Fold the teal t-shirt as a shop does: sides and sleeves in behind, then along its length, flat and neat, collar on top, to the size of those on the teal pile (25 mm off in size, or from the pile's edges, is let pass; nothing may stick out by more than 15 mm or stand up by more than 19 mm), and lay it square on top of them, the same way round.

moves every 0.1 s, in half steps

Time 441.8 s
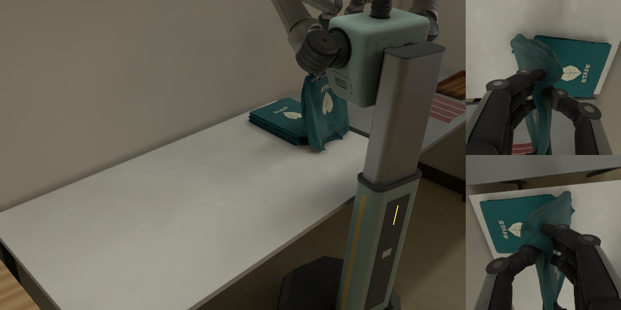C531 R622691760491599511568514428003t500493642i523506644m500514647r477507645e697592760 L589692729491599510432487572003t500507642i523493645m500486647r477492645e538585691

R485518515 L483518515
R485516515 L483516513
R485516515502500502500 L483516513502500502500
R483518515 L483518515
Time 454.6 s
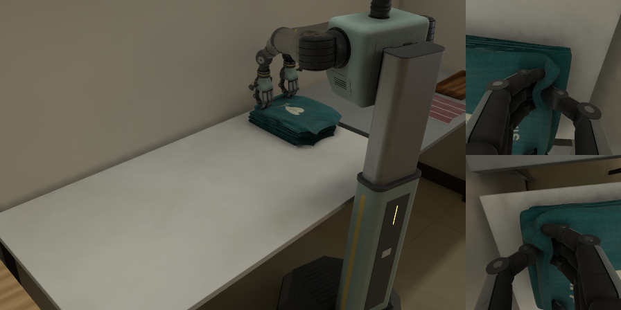C531 R574748810500600501569500427003t500493642i523506644m500514647r477507645e620647754 L541749780500600500432500573003t500507642i523493645m500486647r477492645e554647708

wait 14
R500500498502500502500 L496500497502500500500
R498502500504500503500 L494502501504500503500
R498502500505500503500 L494502501505500505500
R498502502505500505500 L493502503505500505500r500506497
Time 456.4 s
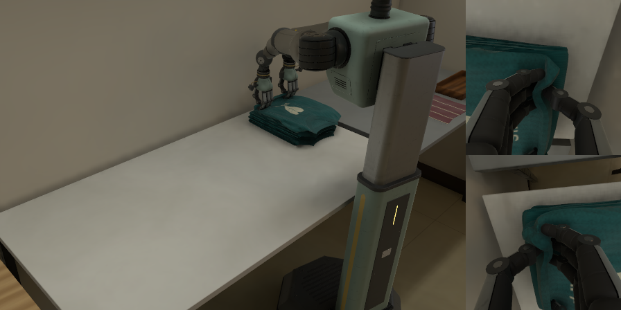C531 R573748811499600503569503428004t500493642i523506644m500514647r477507645e621647755 L540749781499600502432498573003t500507642i523493645m500486647r477492645e554648708

R499502504505500505500 L491502502505498503500
R497504504505500505500 L493504503505498503500
R497504504505500505500 L491504504505500505500r500506498
R497504504t500512494r500495498 L491506504505500505500
